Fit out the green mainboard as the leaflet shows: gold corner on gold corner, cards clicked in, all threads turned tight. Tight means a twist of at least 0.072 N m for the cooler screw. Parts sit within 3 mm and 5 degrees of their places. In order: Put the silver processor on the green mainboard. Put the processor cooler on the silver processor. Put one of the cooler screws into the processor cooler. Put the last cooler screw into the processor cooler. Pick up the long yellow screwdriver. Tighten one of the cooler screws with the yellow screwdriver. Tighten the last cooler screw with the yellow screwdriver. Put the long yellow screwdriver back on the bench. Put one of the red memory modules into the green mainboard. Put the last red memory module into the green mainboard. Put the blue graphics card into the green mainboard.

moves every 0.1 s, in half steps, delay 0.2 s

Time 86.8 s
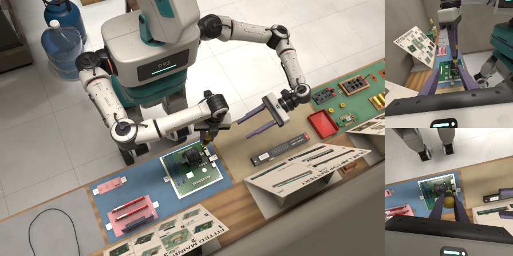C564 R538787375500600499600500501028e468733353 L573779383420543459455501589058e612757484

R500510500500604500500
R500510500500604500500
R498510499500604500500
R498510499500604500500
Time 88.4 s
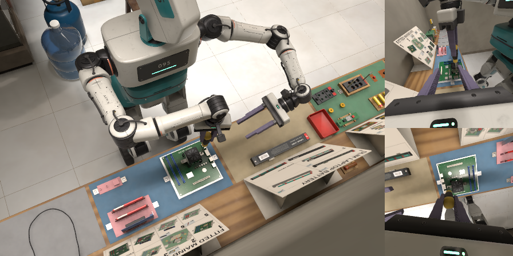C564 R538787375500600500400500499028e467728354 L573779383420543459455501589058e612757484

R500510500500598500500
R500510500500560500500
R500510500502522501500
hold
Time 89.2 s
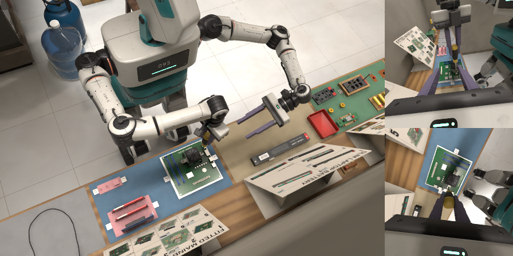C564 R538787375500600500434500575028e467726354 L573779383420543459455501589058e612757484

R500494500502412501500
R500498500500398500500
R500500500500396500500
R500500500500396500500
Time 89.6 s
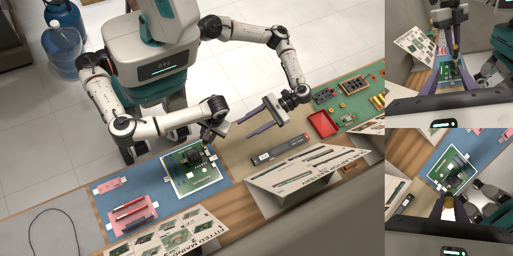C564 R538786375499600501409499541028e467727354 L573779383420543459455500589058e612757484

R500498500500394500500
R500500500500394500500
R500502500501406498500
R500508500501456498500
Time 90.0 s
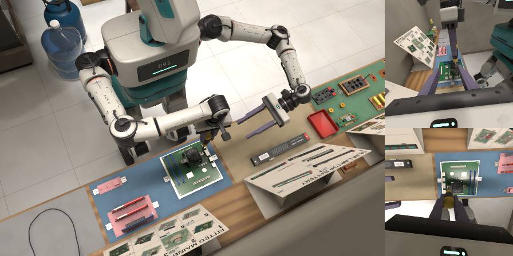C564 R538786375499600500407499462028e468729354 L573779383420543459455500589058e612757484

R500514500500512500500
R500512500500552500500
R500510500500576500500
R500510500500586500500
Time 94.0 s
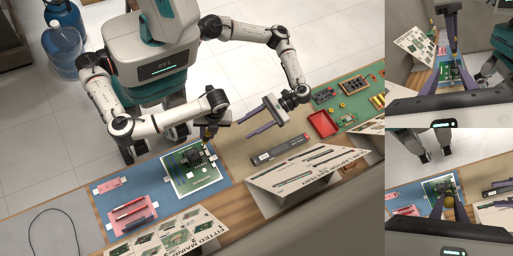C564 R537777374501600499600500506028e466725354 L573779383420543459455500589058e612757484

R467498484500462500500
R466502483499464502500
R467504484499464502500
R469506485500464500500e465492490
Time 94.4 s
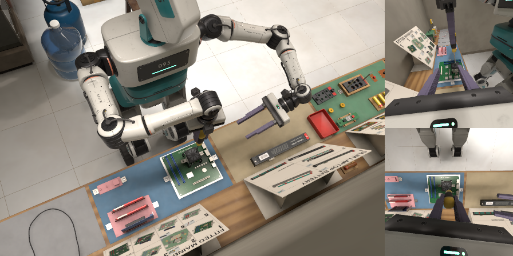C564 R530775371501600500594499534028e459723351 L573779383420543459455500589058e612757484

R469508485500464500500e464488492
R469512485502462501500e465502490
R472518485502464501500
R478522489499468502500
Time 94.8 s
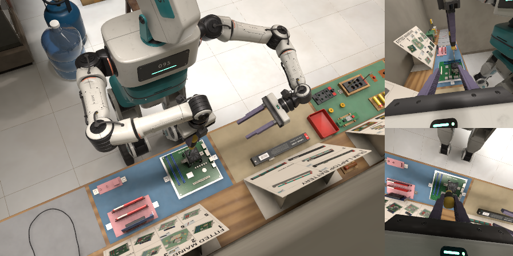C564 R523777367501600499581500559028e451723348 L573779383420543459455500589058e612757484

R487524493499472502500
R495526497500482500500
R498524499
R500514500
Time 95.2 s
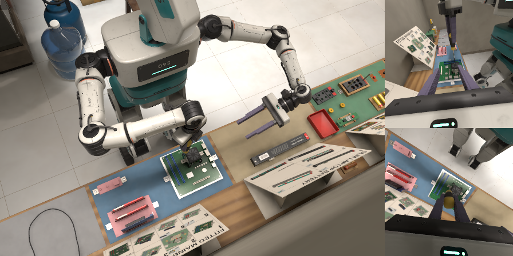C564 R518781365500600500563500578028e446726346 L573779383420543459455500589058e612757484

hold
hold
R500502503
R500506503500502500500
R500512500500516500500
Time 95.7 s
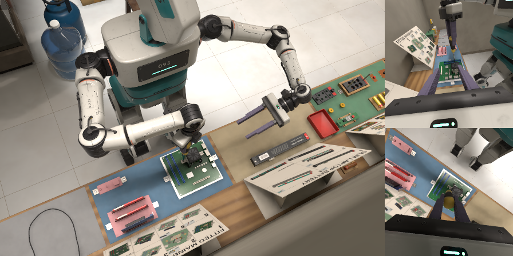C564 R518785365500600500561500579028e446728346 L573779383420543459455500589058e612757484

R500514500500534500500
R500510500501564498500
R500510500501592498500
R500510500501602498500
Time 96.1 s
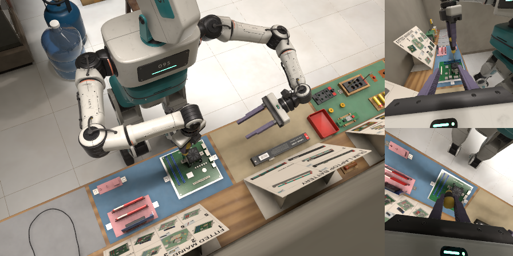C564 R518786365500600499571500571028e446729345 L573779383420543459455501589058e612757484

R500510500500604500500
R500510500502606501500e499488502
R500510500501606498500e500486503
R499510502501604498500e499492502
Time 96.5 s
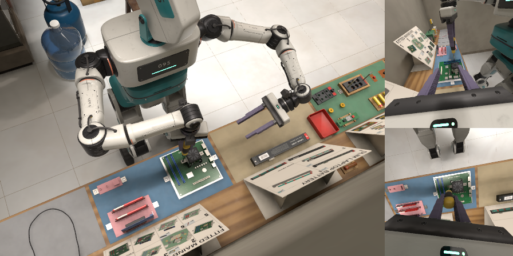C564 R518786365500600499600500505028e446727346 L573779383420543459455501589058e612757484

R500510500501604498500e499492502
R500510500502606501500e499492502
R500510500502606501500e500490503
R499510502500606500500e498488503
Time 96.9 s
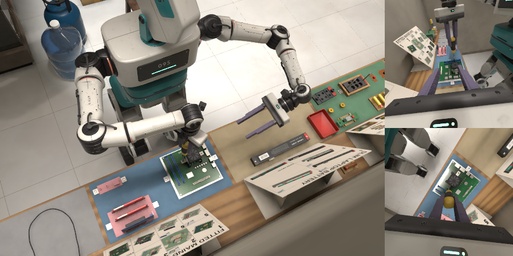C564 R518786365500600499573499432028e445723346 L573779383420543459455501589058e612757484

R499510502500606500500e498488503
R500510500500604500500e498488503
R500510500503604500500e498488503
R500510500501606498500
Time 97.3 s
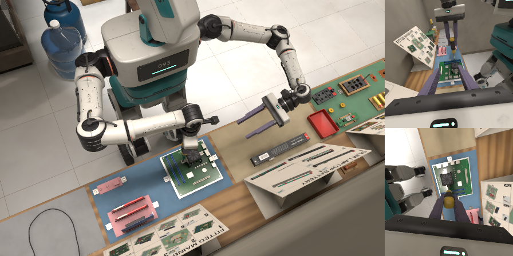C564 R518786365499600499501499400028e445720347 L573779383420543459455501589058e612757484

R499510502500606500500
R500510503500606500500
R502510501502604501500
R500510500503604500500
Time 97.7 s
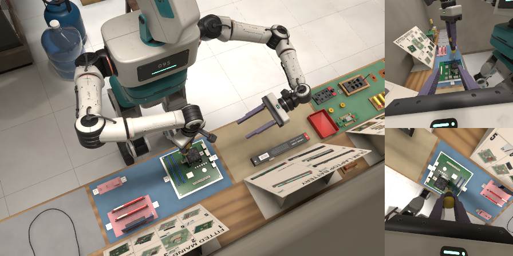C564 R518787365500600500429500430028e445716348 L573779383420543459455501589058e612757484

R499512502501606498500
R499512502500606500500
R502512501502604501500e501478508
R500512500503604500500
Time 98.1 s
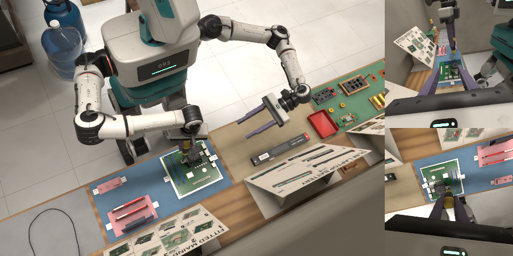C564 R518787365500600500400500502028e444713350 L573779383420543459455501589058e612757484

R500512500501598498500
R500512503500562500500
R502512501502522501500
hold
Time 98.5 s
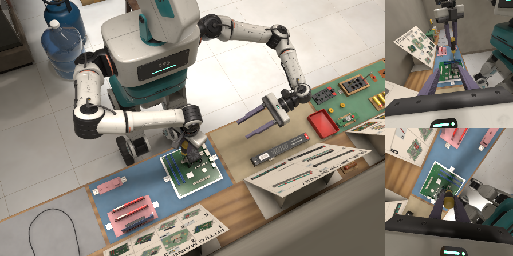C564 R518787365501600500430500571028e444707352 L573779383420543459455501589058e612757484

hold
R499502502501488498500
R499494502501472498500
R500492500503440500500
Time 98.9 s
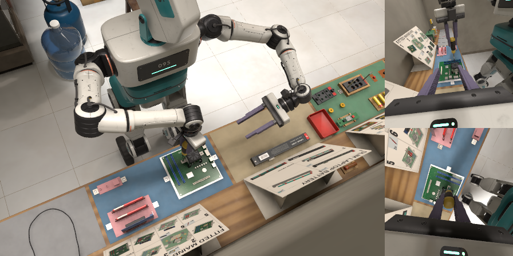C564 R518787365500600500437500578028e445707352 L573779383420543459455501589058e612757484

R500492500502412501500
R500496500500400500500
R500498500498398499500
R500500500500398500500
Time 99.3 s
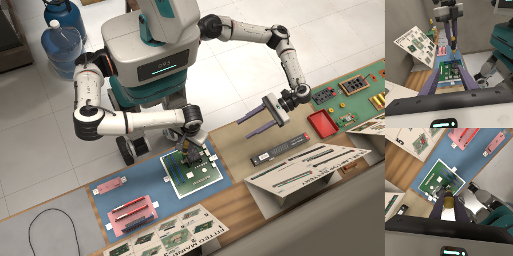C564 R518785365500600501410499544028e445710351 L573779383420543459455500589058e612757484

R500500500500398500500
R500500500500398500500
R500500500500396500500e501514496
R500500500500396500500
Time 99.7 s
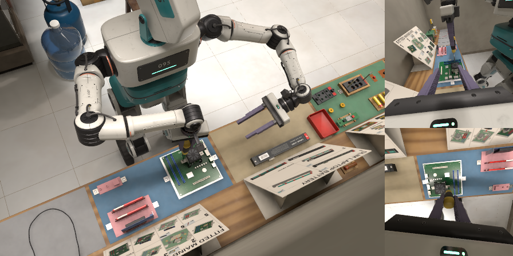C564 R518785365499600501405500468028e445714349 L573779383420543459455501589058e612757484

R500500500500398500500
R500500500500398500500
R500500500500396500500
R500500500500396500500
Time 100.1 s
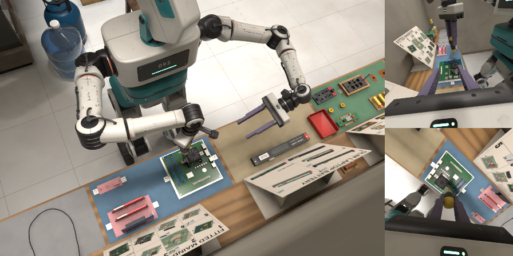C564 R518785365499600500456499410028e445718348 L573779383420543459455500589058e612757484

R500500500502398501500
R501500498502398501500e500510497
R500500500500398500500
R500500500500398500500
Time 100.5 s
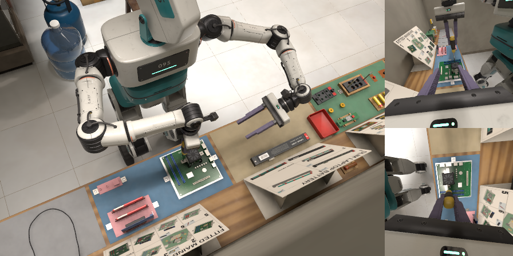C564 R518785365499600499533500406028e446722347 L573779383420543459455500589058e612757484

R500500500500396500500
R500500500500396500500
R500500500500398500500
R500500500500398500500
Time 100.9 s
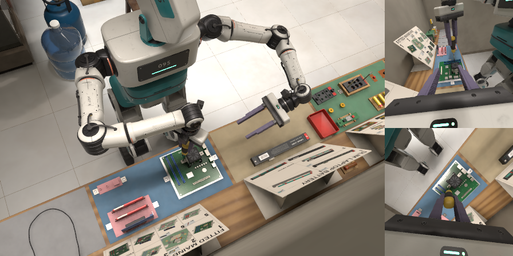C564 R518785365500600499591500458028e446725346 L573779383420543459455500589058e612757484

R500500500500396500500
R500500500500396500500e503506500
R500500500500408500500
R500508500500458500500
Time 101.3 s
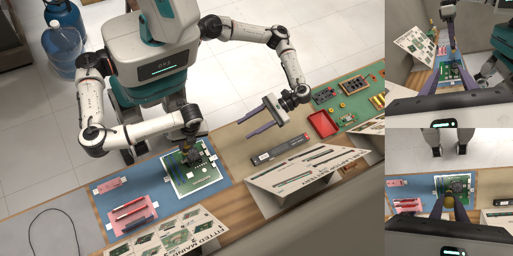C564 R518785365501600499594500535028e446729345 L573779383420543459455500589058e612757484

R500516500500514500500
R500512500500560500500
R502508501500588500500
R502508501500600500500
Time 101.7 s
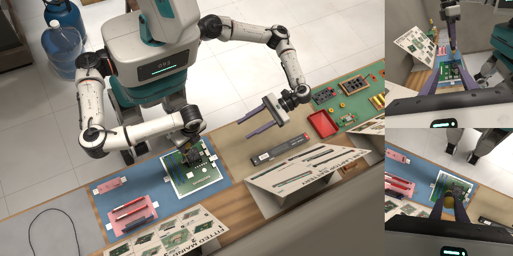C564 R518787365501600500578500563028e446730345 L573779383420543459455500589058e612757484

R500506500500604500500
R500506500501604498500e496486502
R500506500501604498500
R500506500500604500500
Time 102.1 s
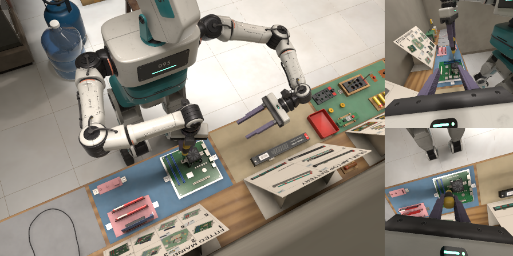C564 R518787365500600499600500496028e446728346 L573779383420543459455500589058e612757484

R500506500500604500500
R499506502500604500500
R499506502500604500500
R499506502500602500500
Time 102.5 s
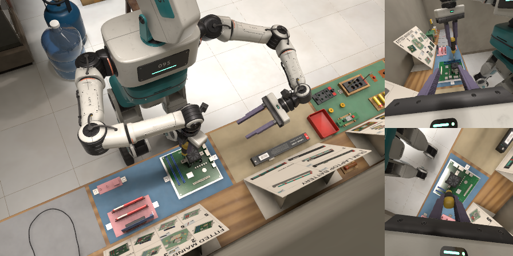C564 R518787365499600499568500427028e446725346 L573779383420543459455501589058e612757484

R500506500500602500500e498484503
R500506500502604501500
R500506500500604500500
R499506502500604500500
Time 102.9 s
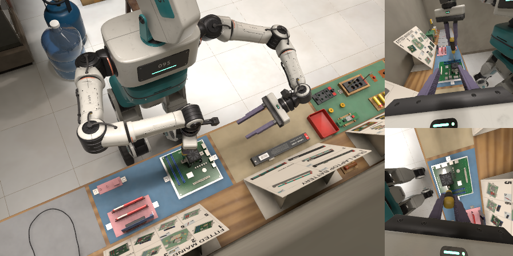C564 R518787365499600499497499400028e445722347 L573779383420543459455501589058e612757484

R499506502500604500500
R500506500500604500500e498482506
R500506500502604501500
R502506501500604500500
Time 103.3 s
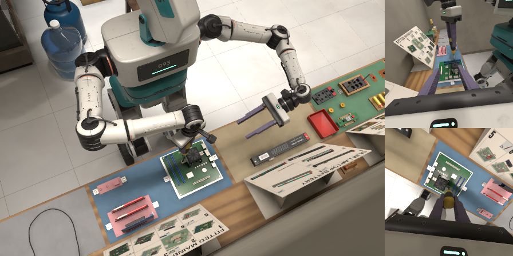C564 R518787365499600500427499432028e445719348 L573779383420543459455501589058e612757484

R500506503500602500500
R499506502500602500500
R500506500501604498500
R500506500501604498500e499476509
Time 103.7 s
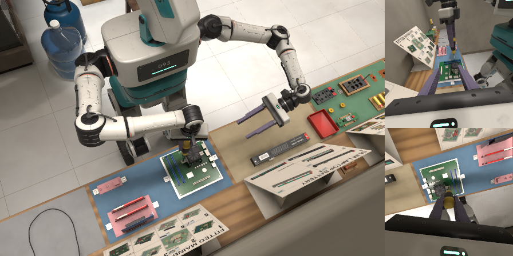C564 R518787365500600500400500504028e445715349 L573779383420543459455501589058e612757484

R502506501502596501500
R502506501500560500500
R500506503500522500500
hold
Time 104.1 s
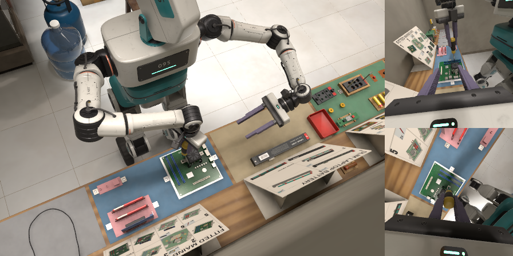C564 R518787365500600500430500572028e445710351 L573779383420543459455501589058e612757484

R500506500
R500506500503498500500
R500500500503488500500
R499494502501472498500
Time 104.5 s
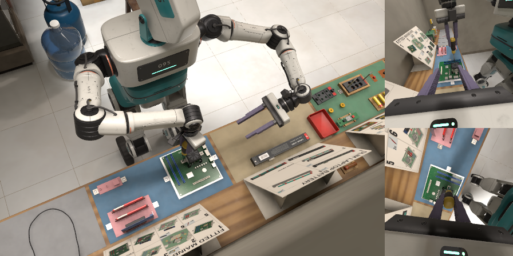C564 R518787365500600500437500578028e445709351 L573779383420543459455501589058e612757484

R499492502500442500500
R500494500502412501500
R500498500502400501500
R501498498501398498500
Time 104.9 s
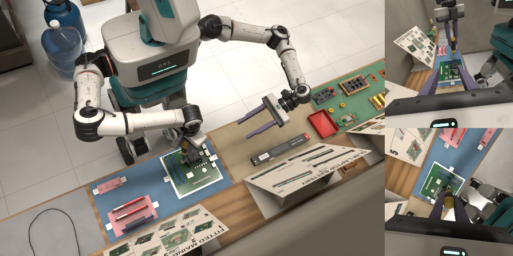C564 R518786365500600500420500560028e444710351 L573779383420543459455500589058e612757484

R500500500500398497500
R500500500498398499500
R500500500500396500500
R502500501500396500500
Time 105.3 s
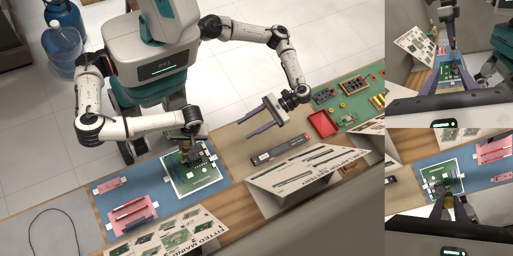C564 R518786365500600501401500487028e444715349 L573779383420543459455501589058e612757484

R500500500500398500500e504510498
R500500500500398500500
R500500500500398500500
R500500500500398500500
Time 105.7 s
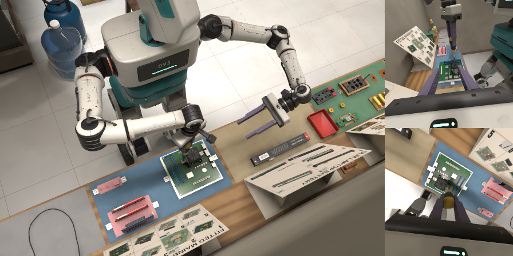C564 R518786365499600500440500420028e445719348 L573779383420543459455500589058e612757484

R500500500500396500500
R500498500500396500500
R500500500500398500500
R500500500500398500500
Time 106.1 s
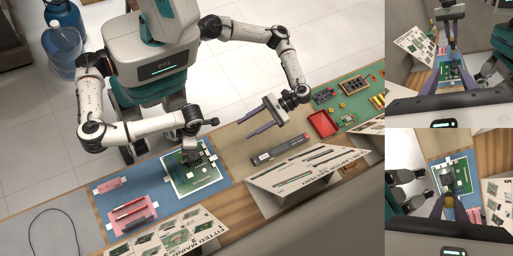C564 R518786365500600500514500401028e446723347 L573779383420543459455500589058e612757484

R500500500500396500500e501508498
R500500500500396500500
R500500500500398500500
R500500500500398500500
